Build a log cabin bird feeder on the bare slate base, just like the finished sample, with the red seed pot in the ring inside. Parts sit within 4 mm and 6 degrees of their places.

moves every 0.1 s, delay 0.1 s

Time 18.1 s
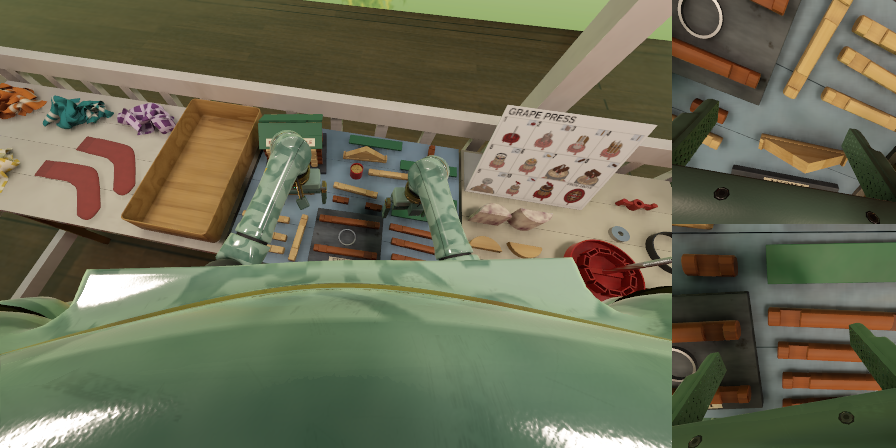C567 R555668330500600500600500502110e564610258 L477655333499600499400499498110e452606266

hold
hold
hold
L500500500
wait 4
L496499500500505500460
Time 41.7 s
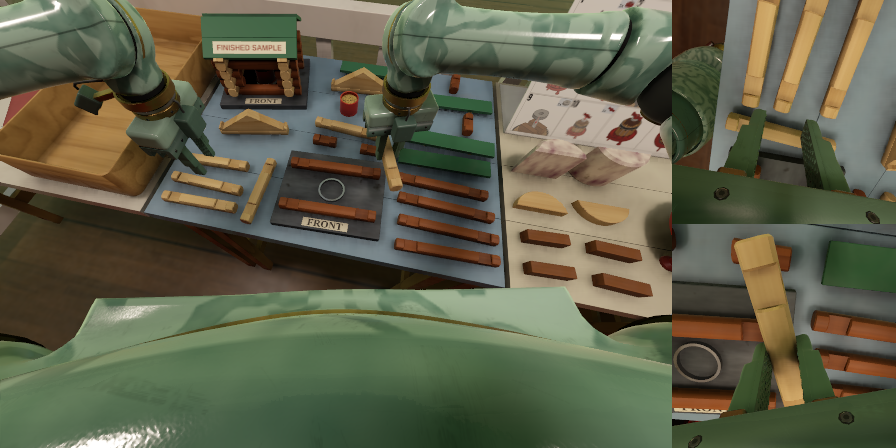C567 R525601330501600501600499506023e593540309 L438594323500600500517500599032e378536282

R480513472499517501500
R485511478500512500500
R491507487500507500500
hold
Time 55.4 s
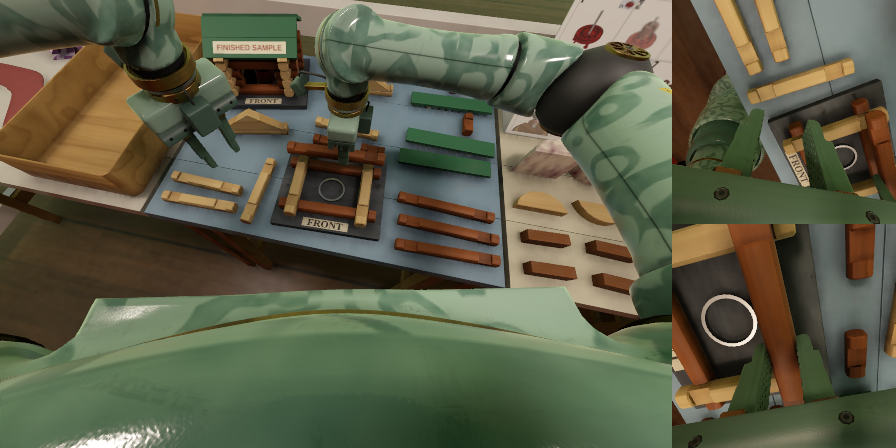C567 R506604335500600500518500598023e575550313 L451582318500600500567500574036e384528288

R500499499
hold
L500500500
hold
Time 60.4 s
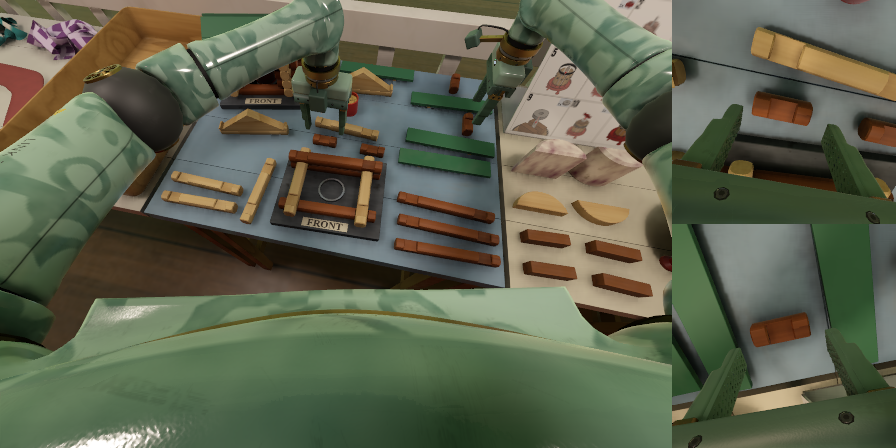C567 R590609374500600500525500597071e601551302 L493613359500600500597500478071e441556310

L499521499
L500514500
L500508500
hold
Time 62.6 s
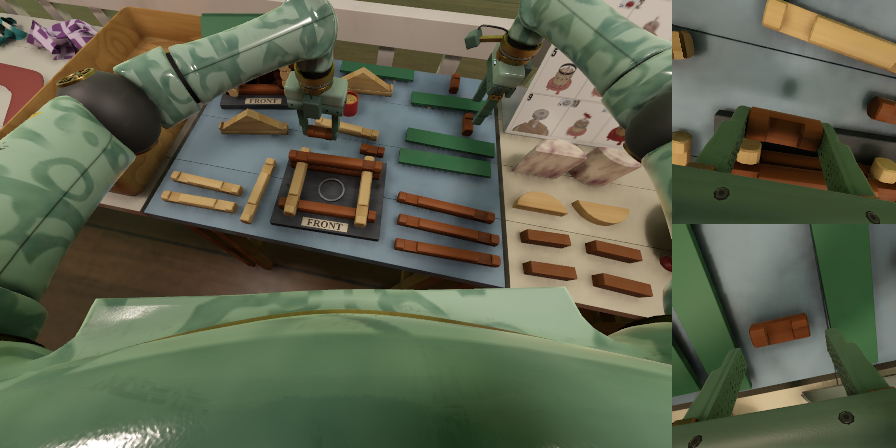C567 R590609374500600500525500597071e601551302 L489602347501600502598500479059e427551310

L482485449498498501500
L481497445
L481506445499499500500
L482512446499498500500
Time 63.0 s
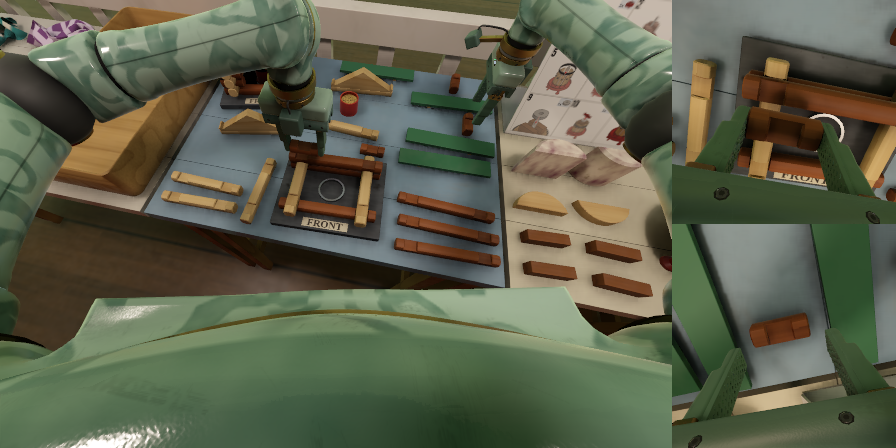C567 R590609374500600500525500597071e601551302 L483599329500600502598500481059e412548306

L485515454
L489514465
L494508481
L497503493
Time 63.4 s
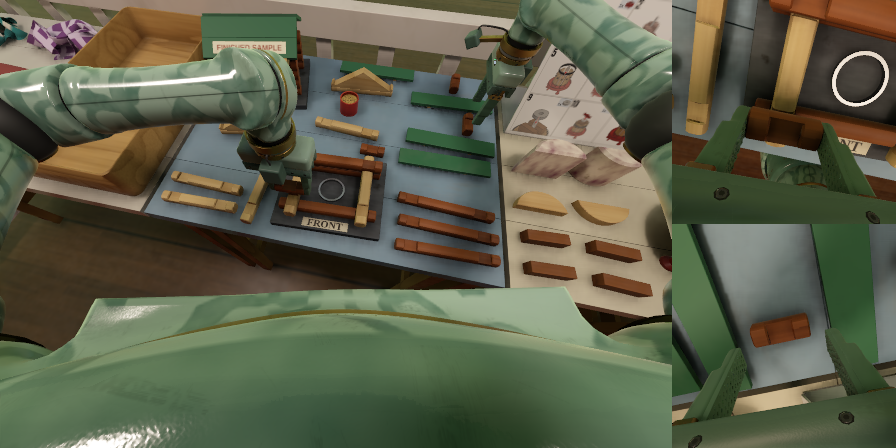C567 R590609374500600500525500597071e601551302 L477605312500600501599500483059e405551302

L500500498
hold
R500501499
R498511498 L501504500499499500500
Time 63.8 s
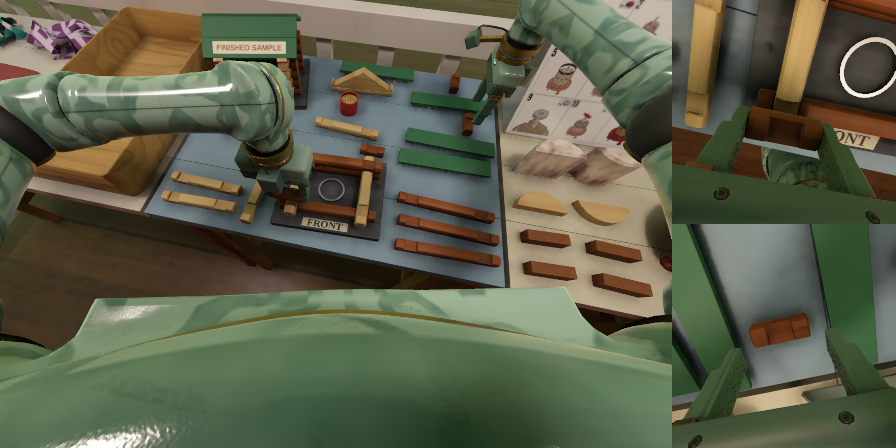C567 R590609374500600500525500597071e601551302 L477605311500600501598500483059e405551302

R497521497501499500500 L501509500
R498524498 L501512500500499500500
R500521499 L501512499
R500513500 L500509499
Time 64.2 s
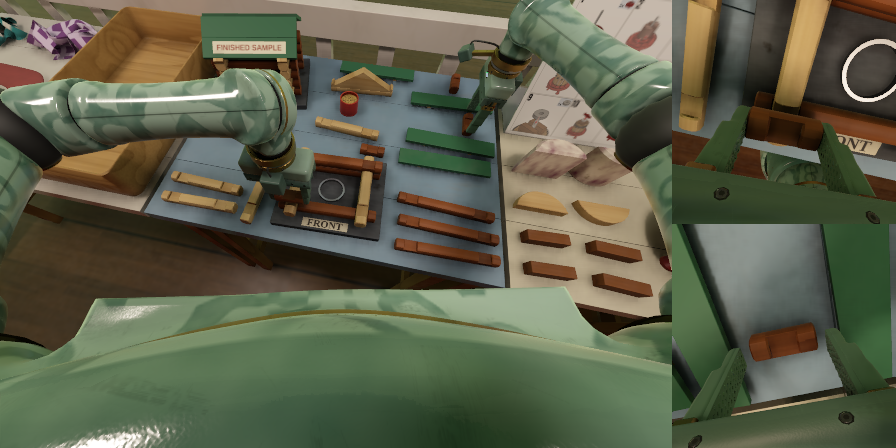C567 R589618373500600500524500597071e600556302 L477609311500600500599500484059e406554302

R499507499 L500506500
R500503500
hold
hold
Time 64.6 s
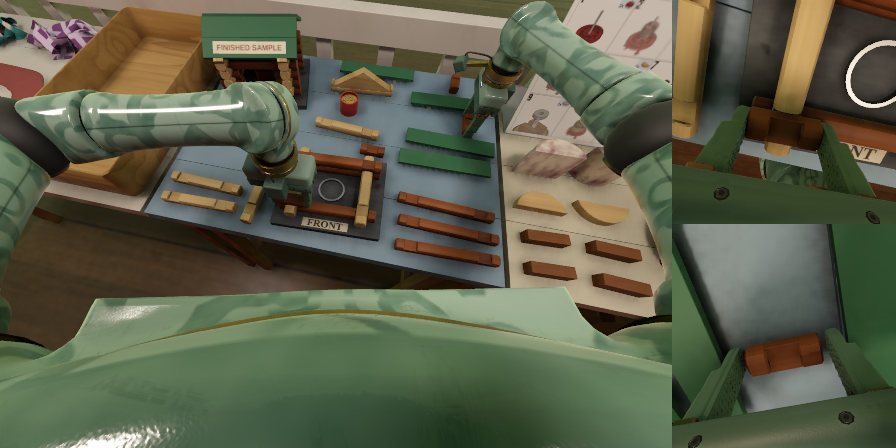C567 R589620373500600500524500597071e599557302 L477611311500600500599500484059e406555302

R500499499500500500460
R500499499500500500460
R500499499500500500460
R500499500500500500490
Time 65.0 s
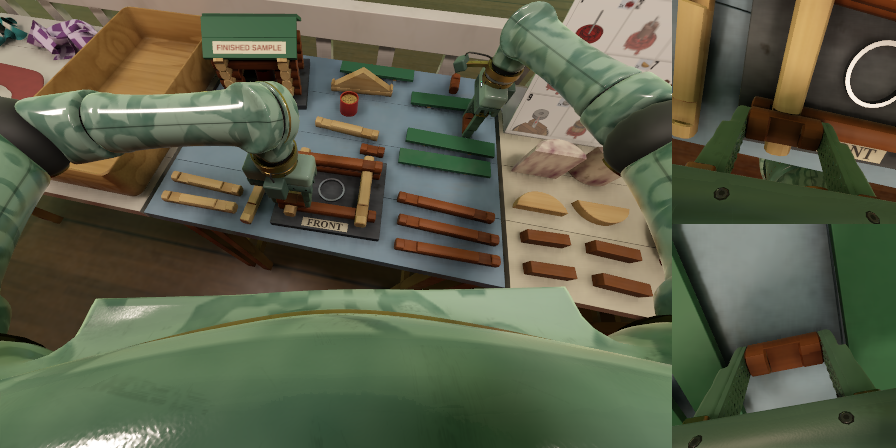C567 R589620373500600500524500597059e600557302 L477611311500600500599500484059e406555301

R500499500500500500490
R499499500500500500490
hold
R500500499
hold
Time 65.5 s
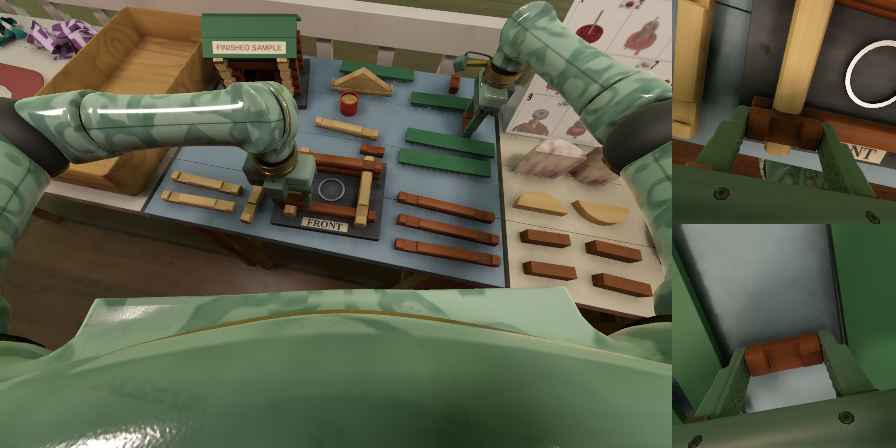C567 R589620373500600500524500597059e599557302 L477611311500600500599500484059e406555301

hold
hold
L500500499500500500513
hold
hold
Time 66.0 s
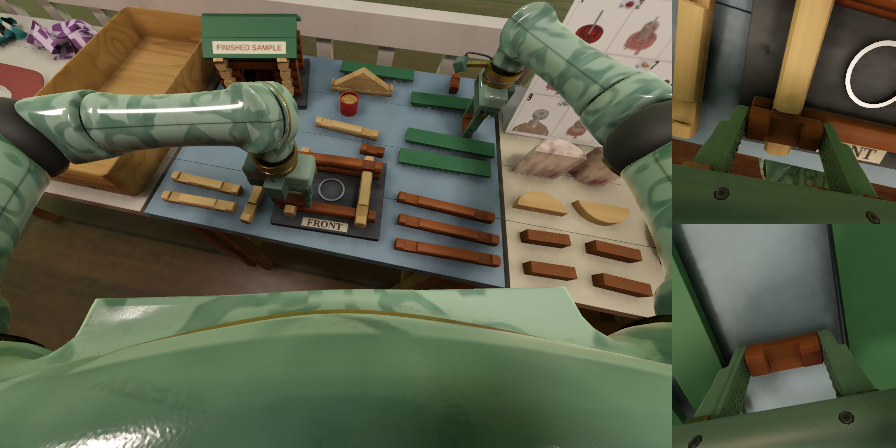C567 R589620373500600500524500597059e600557302 L477611311500600500599500484072e406555301

hold
R498492498500501500500 L499492500500499500500
R495479495500503500500 L498478500
R487471488500508500500 L492471501500494500500
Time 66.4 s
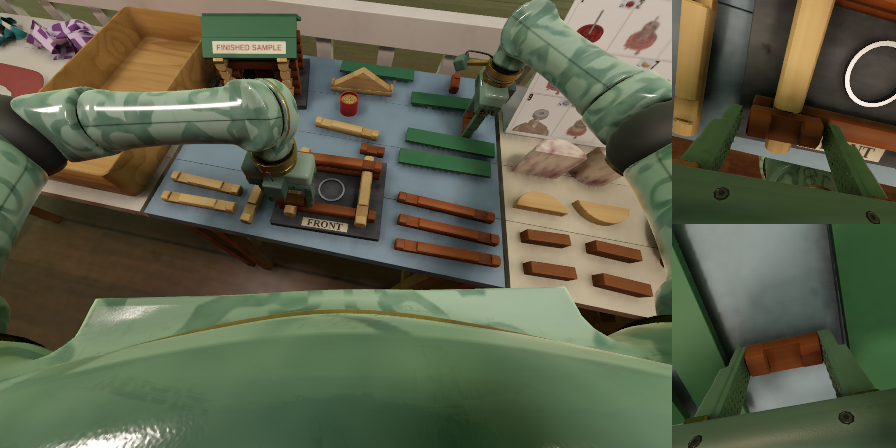C567 R588617372500600500526499597059e602555301 L477607311500600500599500485072e406552302

R477472478500513500500 L484475503500488500500
R470478471499517500500 L478483506500483500461
R468484469499518501500 L477490507499481500500
R468488470499519501500 L477495507499481500500
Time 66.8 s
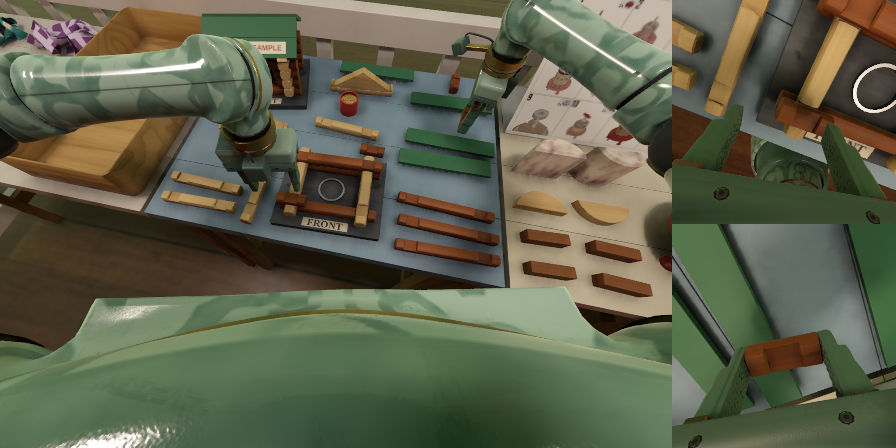C567 R577607362501600501546498589059e609552297 L469599314500600500600500507039e398545300

R467490469499519501500 L477497507500481500500
R467491469499519501500 L477498506500482500500
R467491469499519501500 L476499507500482500500
R467492469499519500500 L477501507500481501500
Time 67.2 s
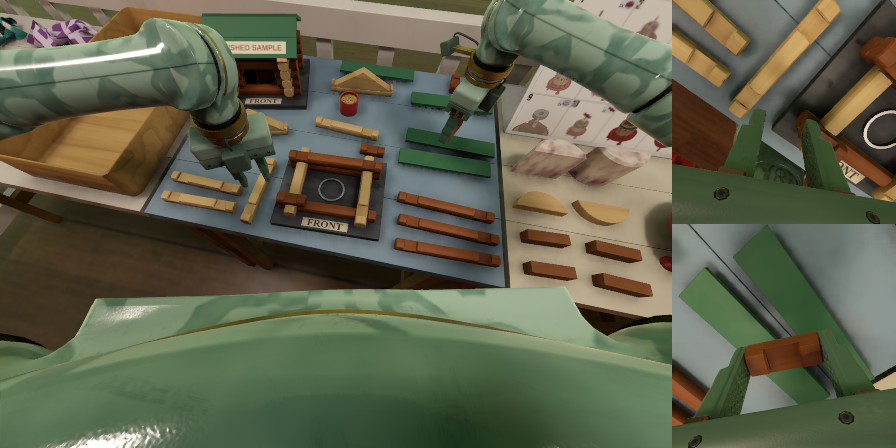C567 R563603350500600501569499572059e612549295 L459599317501600500594499534033e390543294

R467493469499519500500 L477503507500481501500
R467494469499519501500 L477504506500482500500
R467495469499519501500 L476504506500482500500
R468496469499519500500 L477504507500481500500
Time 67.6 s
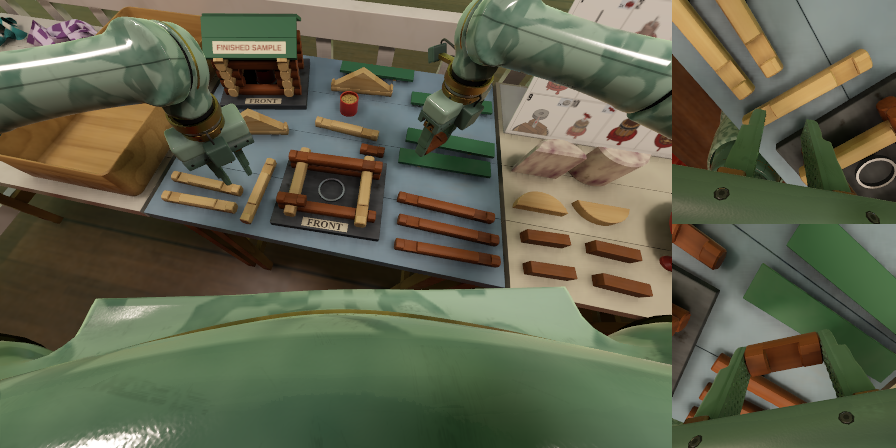C567 R550601337500600501586500551059e610546297 L449600320500600500581500558033e384542288

R468496470499519500500 L477505507500481500500
R467497470499519500500 L477506507500482500500
R467497469500518500500 L477506507500482501500
R468498470500518500500 L477507506500481501500
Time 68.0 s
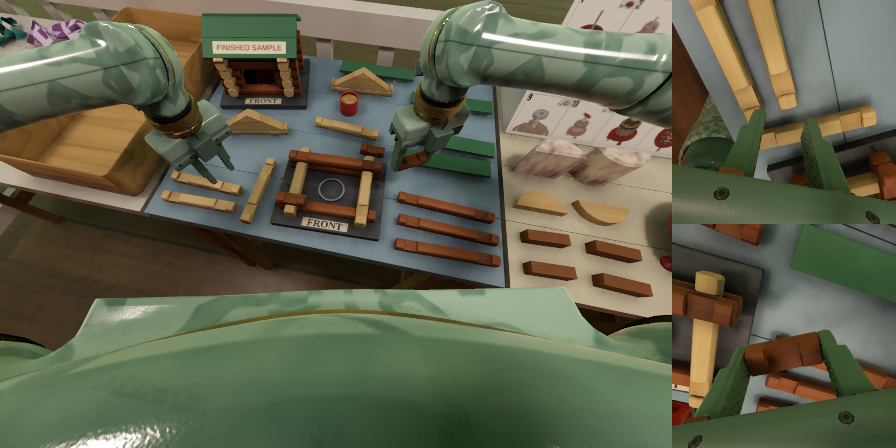C567 R536599325501600501597499525059e604542302 L439603323500600500562500578033e380542283

R468500470500519501500 L477507506500481500500
R468503470500519501500 L477508507500482500500
R468505470500519500500 L477509507500482500500
R471507473499517500500 L479510506500483500500
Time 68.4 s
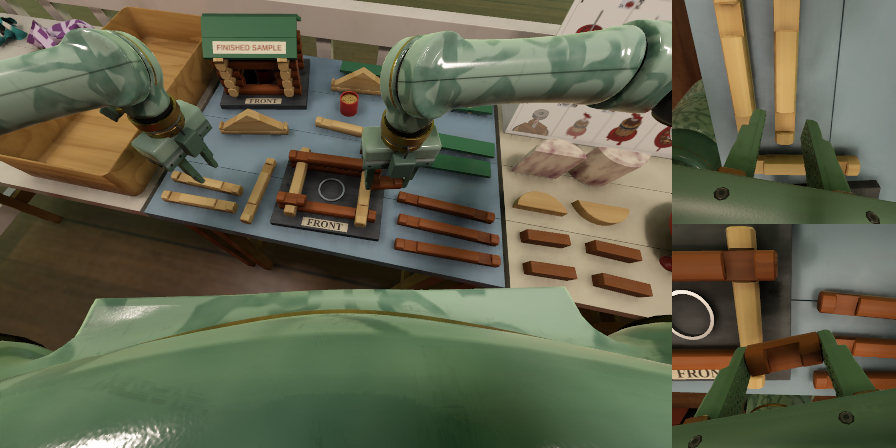C567 R522601312501600501600500498059e594540308 L430606326500600499539501592033e376543278

R476508477499514501500 L482509505501486500500
R484507484500509501500 L489507503501490500500
L495502501
R499500498 L499500500
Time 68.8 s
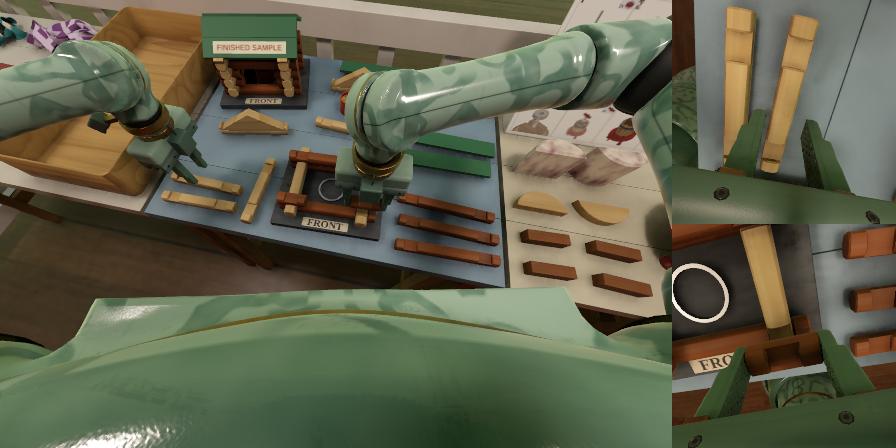C567 R515604305500600500599500484059e586540311 L424609327501600500524500597033e375543276

hold
hold
R499505500500501500500 L501510499
R498511500500501501500 L502521499500500501500
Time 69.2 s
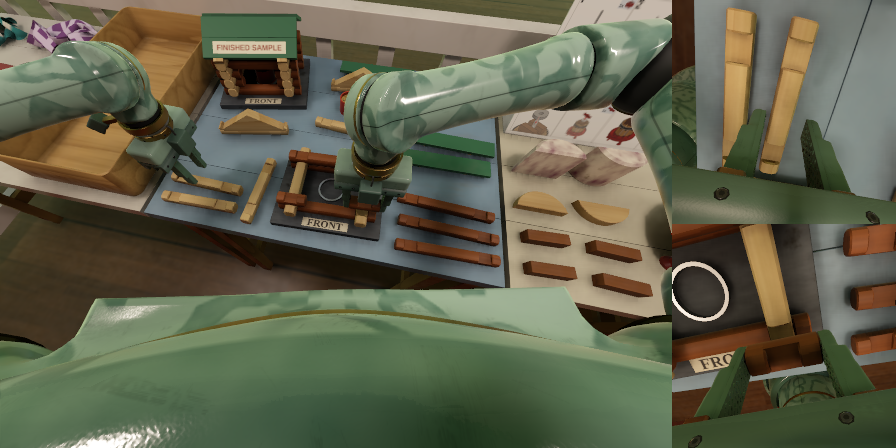C567 R515604305500600500599500483059e586540311 L424611327500600500524500597033e375544276

R498514500501501501500 L502526499
R500513500 L501522499
R500509499500500500500 L500514499
R500505499 L500508499
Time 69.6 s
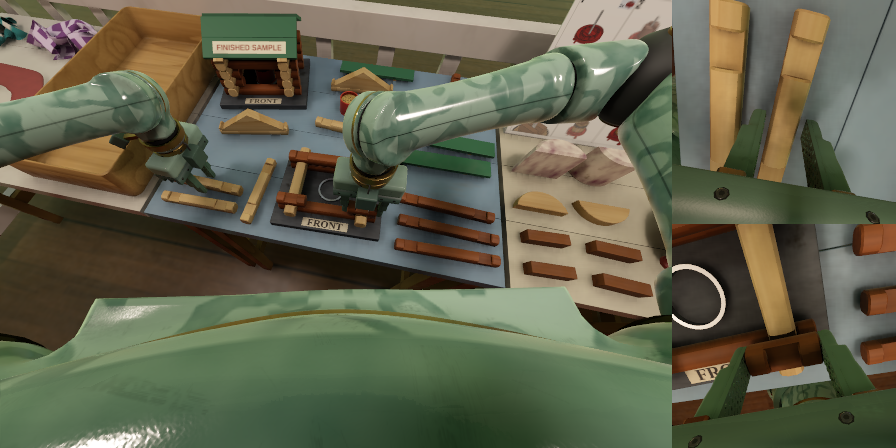C567 R514610306499600501598501482059e586544311 L425620327499600500524500597033e376548277

R500502499 L500503500
L500501500
hold
L500500499500500500467
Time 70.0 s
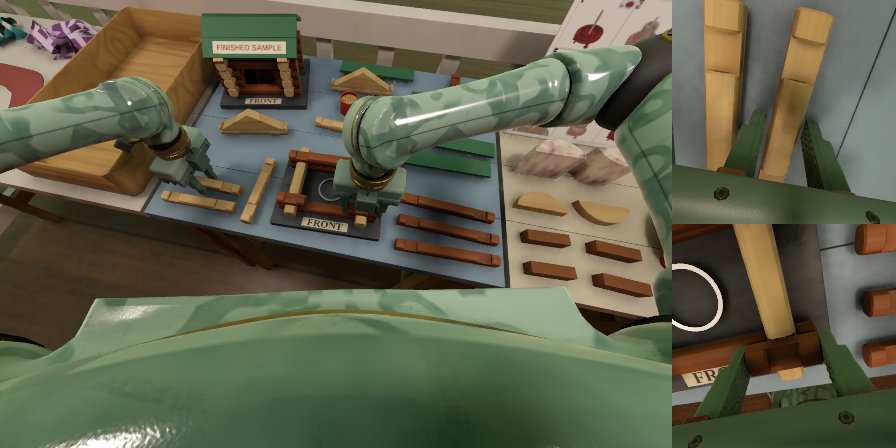C567 R514610305499600500598501483059e586545311 L425621327499600500524500597030e376549277

hold
hold
L500499500
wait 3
R500500500500500500513
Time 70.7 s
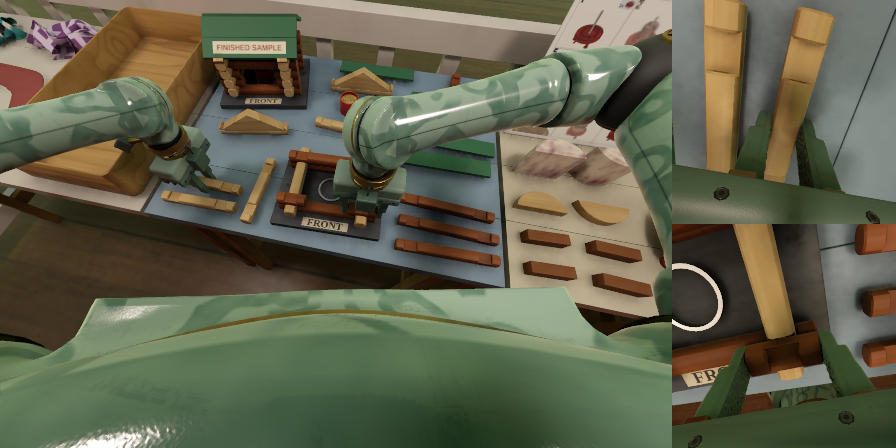C567 R514610305499600500598501483059e586545311 L425621327499600500524500597023e376549277

hold
hold
hold
R501492499 L503492499500501500500
R502479500e503486501 L507479499500504500500
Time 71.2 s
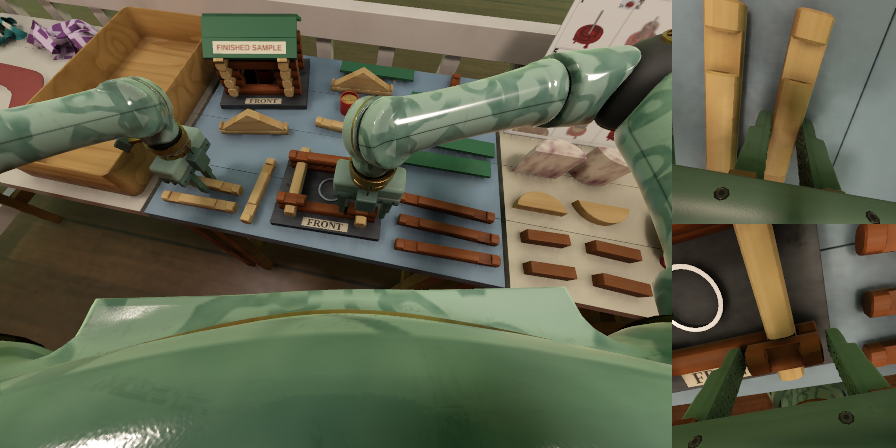C567 R514609305499600500598501483072e586544311 L425620327499600500525500597023e376548277

R510468503500499500500e512480498 L516468498500508500500
R523465506500498500500 L527464496499513500500
R535467509500497500500 L536465496499517500500
R542473511500496499500 L540469496500518500500
